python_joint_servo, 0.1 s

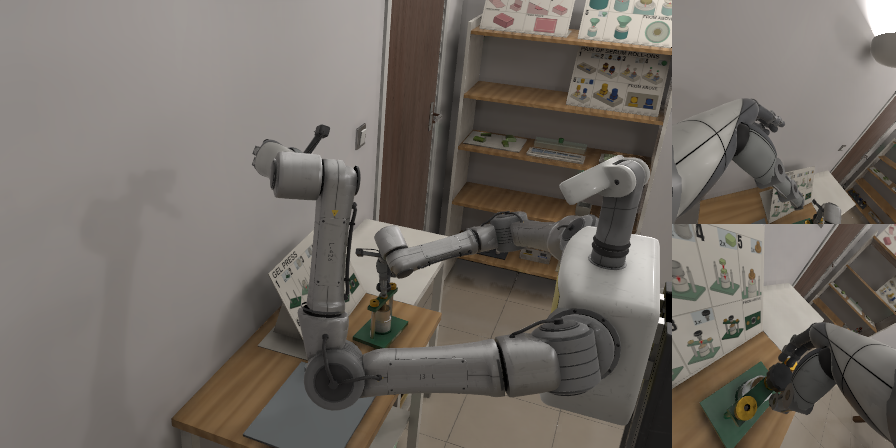R joints 39 58 -52 99 34 -100 117, 638 -460 175, -1 0 -100, 26 -96 0, 53, tips 13 16 134, 26 86 136, 6 85 136, -11 44 71. L joints 71 35 3 105 74 -88 73, 651 109 767, -4 -89 -45, -98 13 -16, 104, tips 9 10 133, 25 -112 135, 7 -113 135, -11 -113 131. Torso joints 856. Base. Camera 101 1242 1252, 34 -83 -44, -92 -39 3
right.servo_j([0.686, 1.014, -0.912, 1.722, 0.601, -1.747, 2.046])
right.gripper.move(0.053)
right.move_thumb(0.013, 0.016, 0.134)
right.move_index(0.026, 0.086, 0.136)
right.move_middle(0.006, 0.085, 0.136)
right.move_ring(-0.011, 0.044, 0.071)
left.servo_j([1.240, 0.612, 0.053, 1.834, 1.296, -1.527, 1.280])
left.gripper.move(0.104)
left.move_thumb(0.009, 0.010, 0.133)
left.move_index(0.025, -0.112, 0.135)
left.move_middle(0.007, -0.113, 0.135)
left.move_ring(-0.011, -0.113, 0.131)
torso.move(0.856)
base.move(0.000, 0.000, 0.000)

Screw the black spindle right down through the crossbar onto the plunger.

right.servo_j([0.688, 1.018, -0.907, 1.728, 0.605, -1.753, 2.044])
right.move_thumb(0.013, 0.015, 0.134)
right.move_ring(-0.011, 0.044, 0.072)
